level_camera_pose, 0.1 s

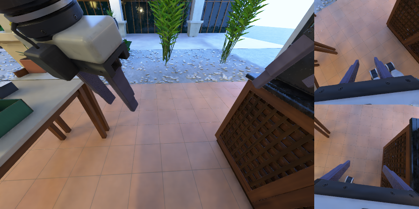R 327 126 241, -1 93 36, 100 0 4, 128. L -89 160 203, 14 93 33, 92 0 -39, 59. Base. Head 8 40. Camera 399, 0 64 77, 100 0 0
R582531310499593536600500504128 L478540301514593533592500461059 B500500500 E500500

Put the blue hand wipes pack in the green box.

R581531310 B542502560
